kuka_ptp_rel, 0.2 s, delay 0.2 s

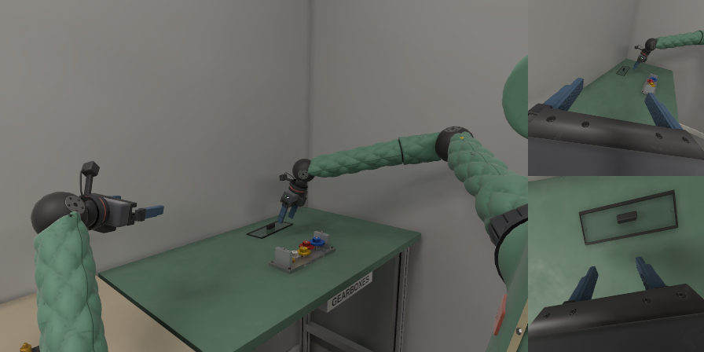R joints -32 108 21 94 94 -56 -155, 766 -719 81, 37 -7 -93, -19 -98 0, 68. L joints 57 13 -25 90 94 -69 138, 881 -59 283, 10 -98 -16, -99 -8 -12, 110. Torso joints 564. Base. Camera 271 560 502, 41 -89 -18, -91 -42 -1

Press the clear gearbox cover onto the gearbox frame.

R: PTP_REL {A1 -5.28, A2 2.84, A3 2.55, A4 -6.41, A5 4.56, A6 1.31, A7 -3.88}
L: PTP_REL {A1 0.00, A2 0.02, A3 0.00, A4 0.12, A5 -0.03, A6 0.01, A7 0.08}
SET_base({forward 0.0, left 0.3, turn_left 0.05})
